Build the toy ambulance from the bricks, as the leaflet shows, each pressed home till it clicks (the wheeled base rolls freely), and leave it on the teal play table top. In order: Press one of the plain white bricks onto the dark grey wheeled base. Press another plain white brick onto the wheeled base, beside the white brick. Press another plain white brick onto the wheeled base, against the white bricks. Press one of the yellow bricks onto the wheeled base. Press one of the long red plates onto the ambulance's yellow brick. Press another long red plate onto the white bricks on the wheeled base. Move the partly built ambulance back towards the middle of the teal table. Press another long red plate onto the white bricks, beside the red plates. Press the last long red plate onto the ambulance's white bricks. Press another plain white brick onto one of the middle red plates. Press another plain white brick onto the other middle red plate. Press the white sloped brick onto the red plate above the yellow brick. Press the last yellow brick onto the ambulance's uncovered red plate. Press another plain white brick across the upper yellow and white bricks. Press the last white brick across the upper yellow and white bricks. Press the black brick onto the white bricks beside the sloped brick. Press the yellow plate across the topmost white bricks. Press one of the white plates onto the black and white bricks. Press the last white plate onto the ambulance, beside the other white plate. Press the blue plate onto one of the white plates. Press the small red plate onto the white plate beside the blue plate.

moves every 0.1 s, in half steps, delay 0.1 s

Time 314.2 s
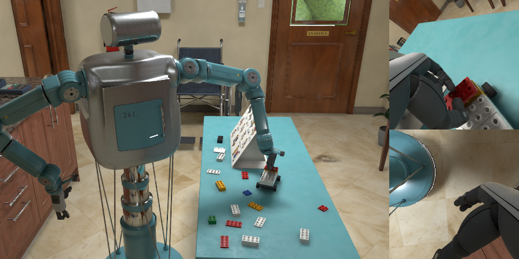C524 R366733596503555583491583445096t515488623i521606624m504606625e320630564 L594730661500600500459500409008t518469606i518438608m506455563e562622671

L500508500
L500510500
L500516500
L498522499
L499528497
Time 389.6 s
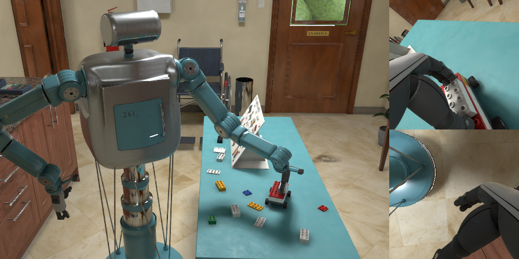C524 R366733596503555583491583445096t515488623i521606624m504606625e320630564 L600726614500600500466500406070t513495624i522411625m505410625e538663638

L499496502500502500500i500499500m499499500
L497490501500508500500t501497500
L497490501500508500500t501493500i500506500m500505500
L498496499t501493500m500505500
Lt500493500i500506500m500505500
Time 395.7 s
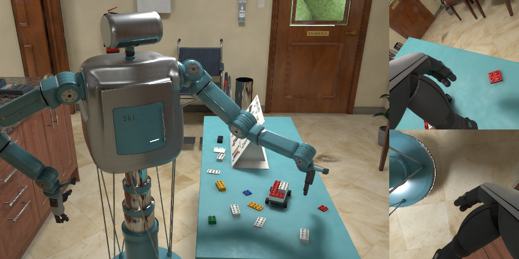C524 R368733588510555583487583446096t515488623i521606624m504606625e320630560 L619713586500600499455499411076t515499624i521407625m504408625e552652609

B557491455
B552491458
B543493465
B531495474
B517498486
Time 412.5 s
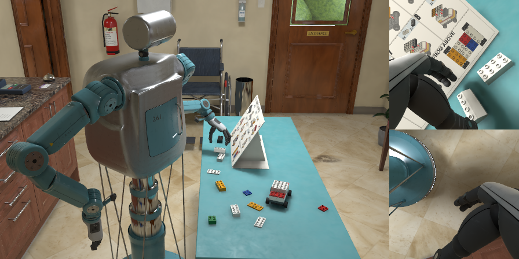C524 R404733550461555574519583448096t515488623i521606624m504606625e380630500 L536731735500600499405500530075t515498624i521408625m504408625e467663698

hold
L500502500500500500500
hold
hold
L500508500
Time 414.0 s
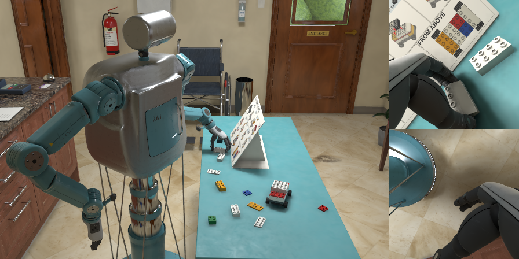C524 R404733550461555574519583448096t515488623i521606624m504606625e380630500 L537741735500600500404500528062t515493625i521416625m504417625e471665697

L500470500t503462492i499523497m500510498
L500440500t503461490i499525495m500512497
L499412502t503461490i499527495m500514497
L497394501
L500382500e461472514
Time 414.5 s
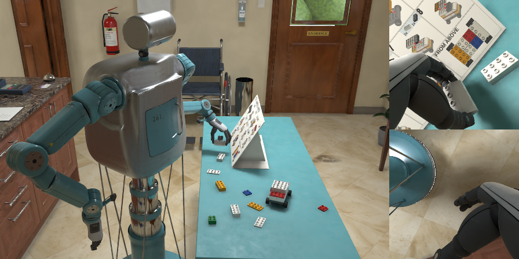C524 R404733550461555574519583448096t515488623i521606624m504606625e380630500 L537724736500600500404500528057t515489625i521417625m504416625e463661699

L500378500e470472519
L500378500
L500378500
L502378501
L502380501
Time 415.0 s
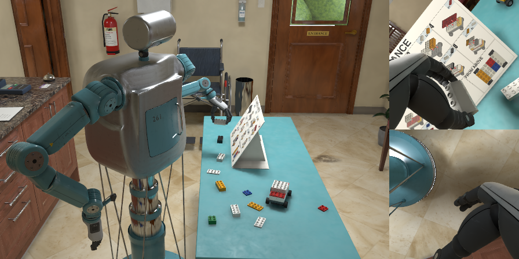C524 R404733550461555574519583448096t515488623i521606624m504606625e380630500 L537695735500600500404500528057t515489625i521417625m504416625e457654704

L501384498
L501390498e503462533
L500406500e518484522
L502426501e522494518
L502458501e514496512
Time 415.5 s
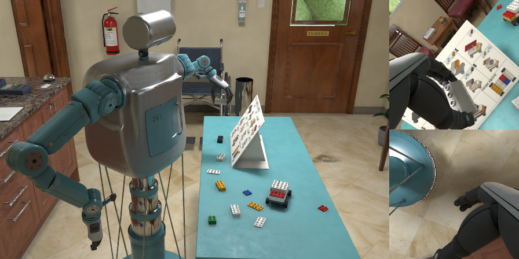C524 R404734550461555574519583448096t515488623i521606624m504606625e380630500 L537665735500600500404500528057t515489625i521417625m504416625e458644713

hold
hold
hold
B499501496
B497503486
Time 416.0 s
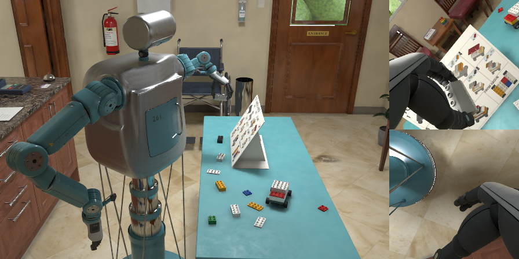C524 R404734550461555574519583448096t515488623i521606624m504606625e380630500 L537663735500600500404500529057t515489625i521417625m504416625e459644714

B494506473
B491509459
B489512447
B487515437
B485516431
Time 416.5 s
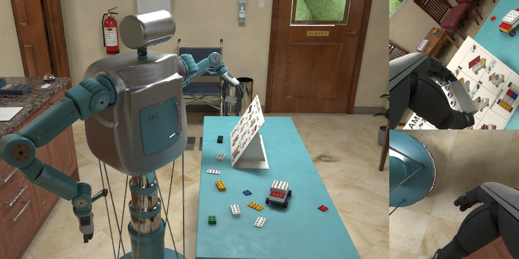C524 R393734565474555580510583446096t515488623i521606624m504606625e361630520 L555663725500600500410500544057t515489625i521417625m504416625e474644718

B485517429
B485516429
B486515433
B487514439
B489512448
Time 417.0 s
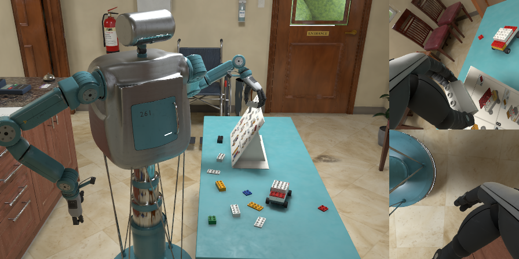C524 R381733592496555583496583445096t515488623i521606624m504606625e338630557 L580663705500600500425500566057t515489625i521417625m504416625e499644718

B492509460
B495506474
B497503488
B498501492
B495501483
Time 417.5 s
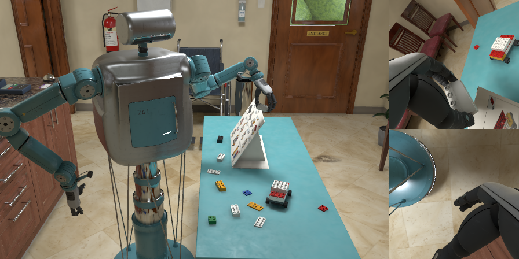C524 R379733603504555583491583445096t515488623i521606624m504606625e333630571 L587663696500600500431500573057t515489625i521417625m504416625e508644717

B490503468
B486504454
B483505443
B480506435
B478507430
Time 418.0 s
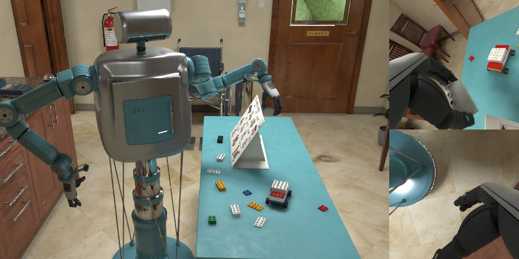C524 R373734623519555582481583448096t515488623i521606624m504606625e322630601 L594663678500600500445500584057t515489625i521417625m504416625e521644712

B478508428
B479507429
B481506434
B483506442
B486505453
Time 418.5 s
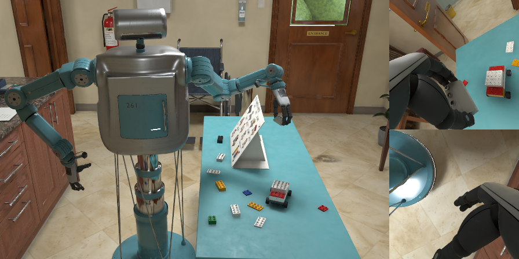C524 R371734654539555574468583455096t515488623i521606624m504606625e316630646 L599663650500600500469500595057t515489625i521417625m504416625e537644703

B489503465
B494502479
hold
hold
hold
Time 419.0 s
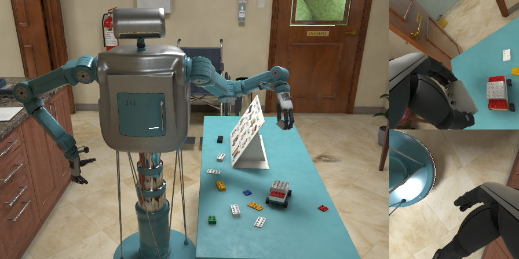C524 R372733663544555571465583457096t515488623i521606624m504606625e317630658 L599663643500600500476500597057t515489625i521417625m504416625e541644699

hold
hold
hold
L503508490500484500500
L506516483500464500500
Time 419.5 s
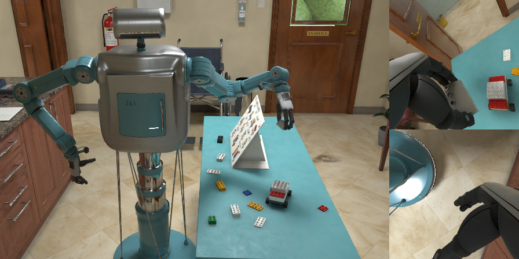C524 R372733663544555571465583457096t515488623i521606624m504606625e317630658 L600663643500600500474500597057t515489625i521417625m504416625e541644699

L505526482500448500500
L503534486500436500500
L500538487500430500500
L499536488500430500500e468544475
L500534491500428500500e472548466
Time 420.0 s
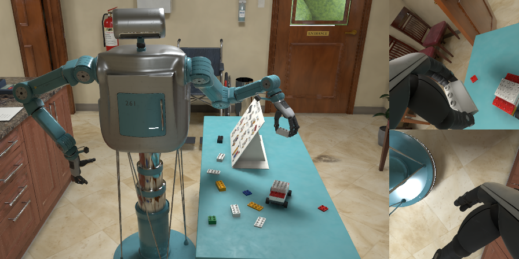C524 R372734663544555571465583457096t515488623i521606624m504606625e317630658 L600672638499600500424500565057t515489625i521417625m504416625e532653696

L502532492501428498500e478546460
L502530492501428498500
L499530493500428500500
L499530493500428500500
L502528492501428498500
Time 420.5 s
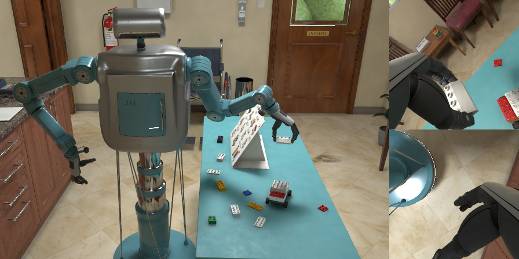C524 R372733663544555571465583457096t515488623i521606624m504606625e317630658 L600680636500600499401500511057t515489625i521417625m504416625e529663686

L502528492503428499500
L501528494502428501500t502461490
L501528494502428501500
L501526494500428500500e519518431
L502526492500430500500e512518419
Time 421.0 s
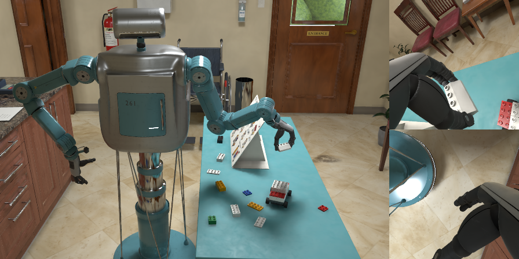C524 R372734663544555571465583457096t515488623i521606624m504606625e317630658 L600688634500600499419500442057t514489625i521417625m504416625e531672664

L503528495502430501500e491522381
L502528492502428501500e482516359
L498530490502428501500e488502364
L497530492502430501500e499488383
L499530493502430501500e511476398
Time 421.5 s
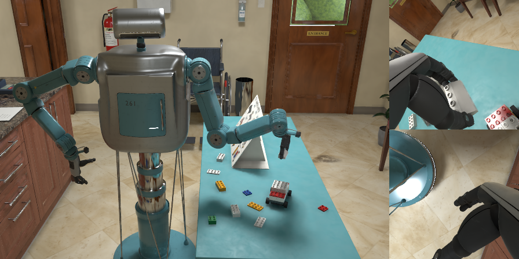C524 R372733663544555571465583457096t515488623i521606624m504606625e317630658 L600695632500600499471499404057t514489625i521417625m504416625e529674632

L501528494503428499500e519466404
L501530494501428498500e525456405
L502530492500430500500e533446409
L500532491500430500500e544438421
L500532491502428501500e553434439
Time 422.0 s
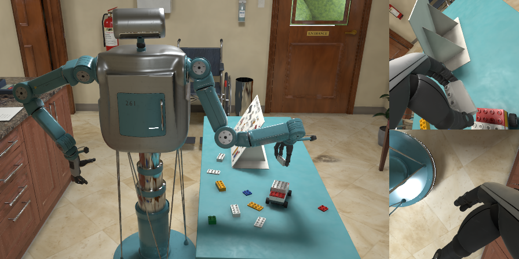C524 R372734663544555571465583457096t515488623i521606624m504606625e317630658 L601702630500600499530499405057t514489625i521417625m504416625e535665612

L500534491502428501500e560432456
L502536492500430500500e565432477
L500538491501432498500e565438495
L499536493501438498500e558454514
L501536494500448500500e546476528
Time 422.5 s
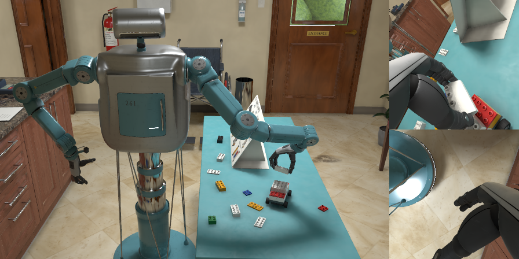C524 R372733663544555571465583457096t515488623i521606624m504606625e317630658 L601713628500600500584500446057t514489625i521417625m504416625e554646603

L502536496500466500500e533494532
L501534498500482500500
L499522497500492500500
hold
hold
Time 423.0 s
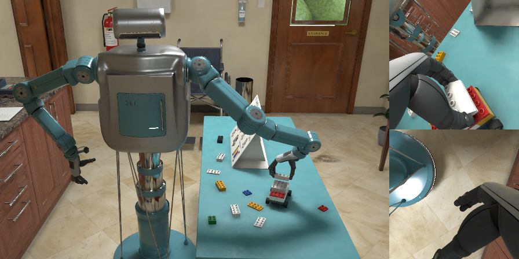C524 R372733663544555571465583457096t515488623i521606624m504606625e317630658 L601720627500600500592500462057t514489625i521417625m504416625e559645609

hold
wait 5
L503502508
L505506512
L503516508t504461490
L501524503
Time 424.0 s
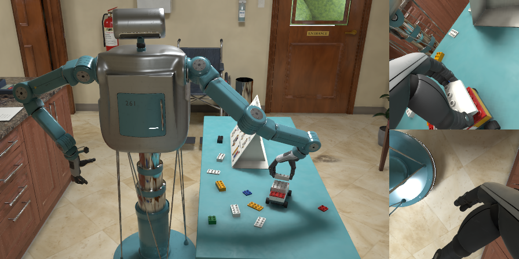C524 R372733663544555571465583457096t515488623i521606624m504606625e317630658 L601721629500600500592500462057t514489625i521417625m504416625e559645610

L499522497
L499516497
L499508497
hold
hold
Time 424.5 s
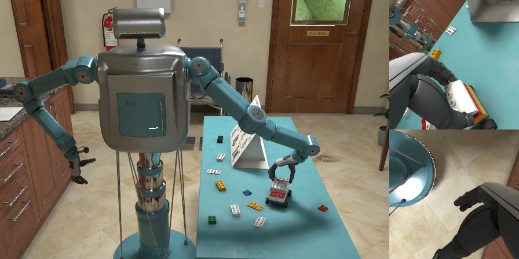C524 R372733663544555571465583457096t515488623i521606624m504606625e317630658 L601725628500600500592500462057t515489625i521417625m504416625e561647614

hold
L500502500
hold
L500504500
L500506500
L500508500
L501512498
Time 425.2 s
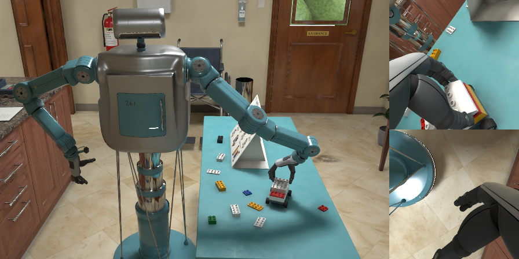C524 R372733663544555571465583457096t515488623i521606624m504606625e317630658 L601726628500600500592500462057t515489625i521417625m504416625e561647614

L499518497
L500526496
L500536496
L498540495
L497538492
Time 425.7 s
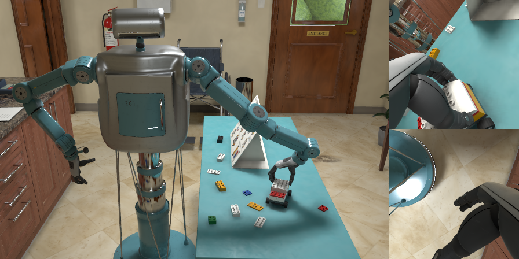C524 R371734663544555571466583457096t515488623i521606624m504606625e317630658 L601728628500600501593501462057t514488624i521416625m504415625e564646621

L505492503502500501500
hold
hold
hold
hold
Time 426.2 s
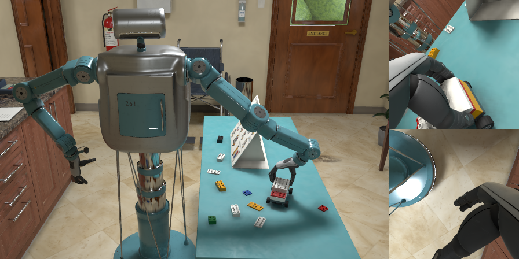C524 R372734663544555571465583457096t515488623i521606624m504606625e317630658 L602728628499600501592501462057t515488625i521416625m504416625e564647619

L498506499498500499500
L494510499496500498500
L496502500
L498488499
L500476500
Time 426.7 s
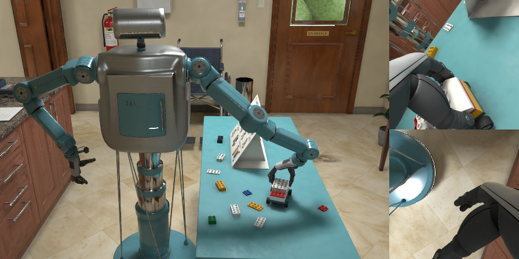C524 R372733663544555571465583457096t515488623i521606624m504606625e317630658 L601729628500600500593500462057t515488625i521416625m504416625e562647617

L500466500
L500474500
hold
L500498500
L500498500
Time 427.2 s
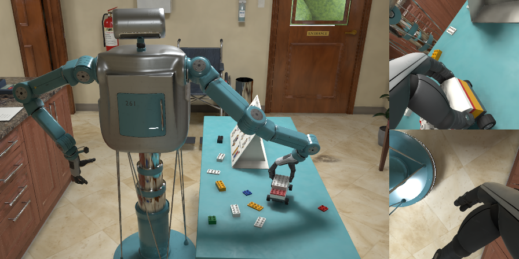C524 R372733663544555571465583457096t515488623i521606624m504606625e317630658 L601724628500600500592500462057t515488625i521416625m504416625e560647613

hold
L500500500497500501500
L501506503491500504500
L502512505485500508500t501462490
L502518505482500509500
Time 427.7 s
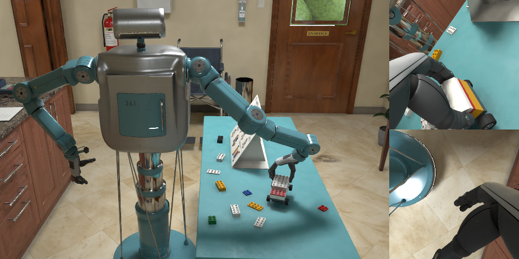C524 R372733663544555571465583457096t515488623i521606624m504606625e317630658 L601725628498600496592500462057t515488625i521416625m504416625e562647616

L503518504482498509500
L504516502487498507500
L502514501492500503500
L500510500
L499506497497500501500e514492534
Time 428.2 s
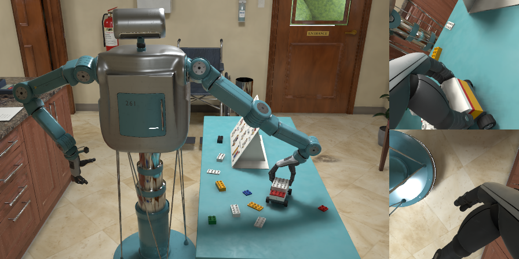C524 R372733663544555571465583457096t515488623i521606624m504606625e317630658 L601729629493599486593501462057t514488624i521417625m504416625e567645627

L500502500e513490531
hold
hold
hold
hold
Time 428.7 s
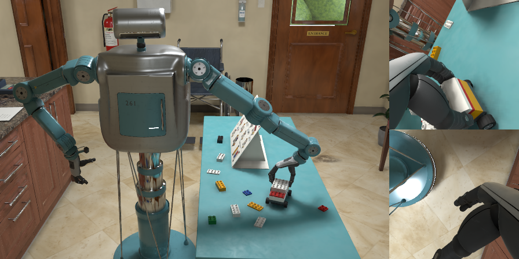C524 R372733663544555571465583457096t515488623i521606624m504606625e317630658 L601730628492599485593501462057t514488624i521417625m504416625e569644632

hold
hold
L498502499t502470494i500520497m500511498e503498508
Lt501490500i500507500m500504500
Lt500501500i500499500m500499500
Li500498500
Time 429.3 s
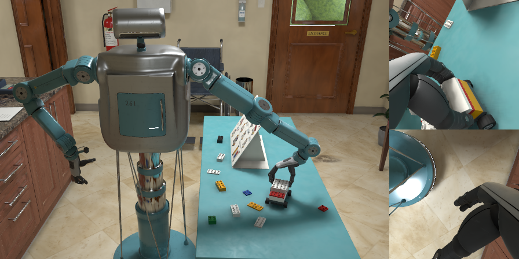C524 R372733663544555571465583457096t515488623i521606624m504606625e317630658 L601730628492599485593501462058t514489625i521416625m504416625e570644633

Lt500501500i500498500m500498500
Lt500501500i500498500m500498500
Lt500505499i500495500m500494500
Lt501510499i500491500m500490500
Lt501507500i500494500m500494500
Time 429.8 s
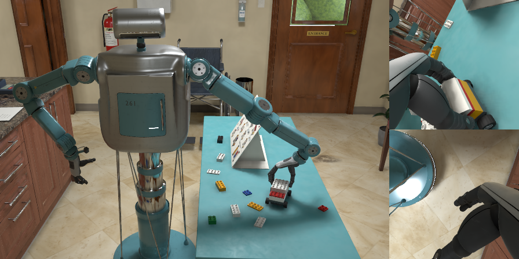C524 R372733663544555571465583457096t515488623i521606624m504606625e317630658 L601730628492598484593501462069t514494624i521411625m504410626e570644633

Li500499500m500499500
Lt500500501m500503500
Lt500499500
hold
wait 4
L504492502503500499500e487506464
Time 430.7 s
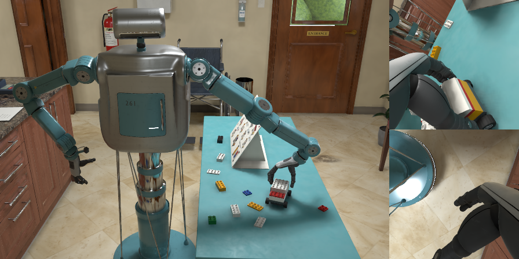C524 R372733663544555571465583457096t515488623i521606624m504606625e317630658 L601730628492598484593501462076t515499624i521408625m504408626e570644633

L504480502506500496500e473510426
L499468497510500494500
L497464496514500494500
L497466496517500493500
L499472497518500491500
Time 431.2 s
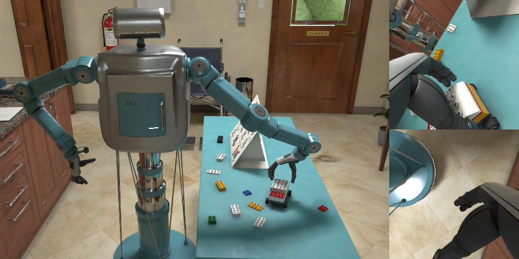C524 R372734663544555571465583457096t515488623i521606624m504606625e317630658 L601724628496600492593500462076t515499624i521408625m504408626e563645617

L499482497513502493500
hold
L501500503502500501500
hold
hold
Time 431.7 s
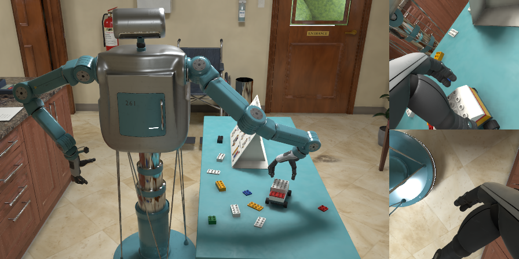C524 R372733663544555571465583457096t515488623i521606624m504606625e317630658 L601720629500600500592500462076t515499624i521408625m504408626e560645611

L483482503500504500500
L461466507500510500500
L426470510500520500500e416510417
L398484516500530500500e396508414
L382494521502540501500e376514426
